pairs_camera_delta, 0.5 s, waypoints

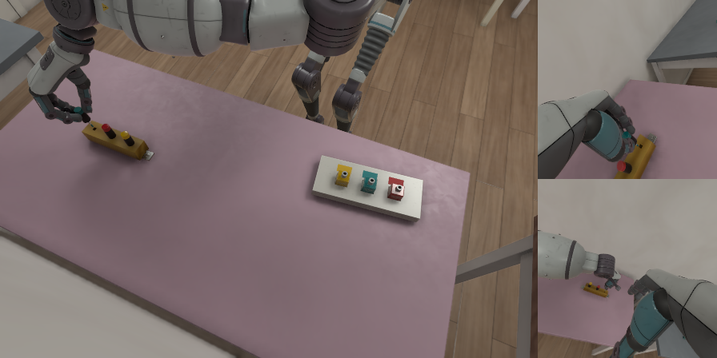R -319 -538 566, 1 47 88, -60 70 -37, 119, tips 21 -14 152, 30 130 154, 6 130 155. L -435 -161 702, 0 47 88, 81 -51 28, 7, tips 21 -45 153, 34 -72 155, 9 -73 154. Camera 648, -1 -48 -88

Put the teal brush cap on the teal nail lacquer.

R: position x=+0 y=-1 z=+0 thumb thumb_x=+0 thumb_y=+0 thumb_z=+0 | L: position x=+98 y=-10 z=-67 rotation rx=+0.3 ry=-10.3 rz=-19.5 grip=-7 thumb thumb_x=+2 thumb_y=-17 thumb_z=-6 index index_x=-2 index_y=+8 index_z=-3 middle middle_x=+0 middle_y=+9 middle_z=-4
